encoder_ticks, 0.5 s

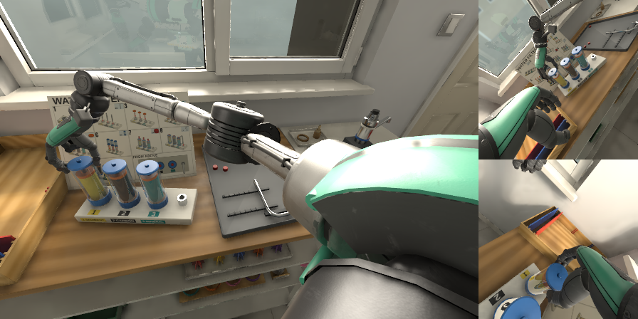R joints 81 18 -65 48 90 -68 -42, 652 -66 174, 0 -1 -100, 43 90 -1, 49, tips 15 14 124, 24 78 125, 7 78 125, -10 41 57, -21 41 52. L joints -51 124 57 105 118 -47 -16, 497 154 261, -1 -1 -100, -58 81 0, 50, tips 15 -14 124, 21 -79 125, 4 -79 125, -12 -80 122, -27 -82 109. Torso joints 296. Base. Head -45 37. Camera 94 -62 541, 52 -57 -64, -71 -70 5
2972,2248,1307,2590,3072,1276,1570,49,15,14,124,24,78,125,7,78,125,-10,41,57,-21,41,52,1468,3456,2702,3248,3386,1512,1865,50,15,-14,124,21,-79,125,4,-79,125,-12,-80,122,-27,-82,109,296,0,0,2048,1531,2467

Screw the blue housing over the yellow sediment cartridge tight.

2955,2324,1231,2867,2667,1301,2425,34,16,32,121,23,69,124,7,71,123,-11,43,56,-22,41,51,1468,3456,2702,3248,3386,1512,1865,50,15,-14,124,21,-79,125,4,-80,125,-12,-80,122,-27,-82,109,296,0,0,2048,1531,2467
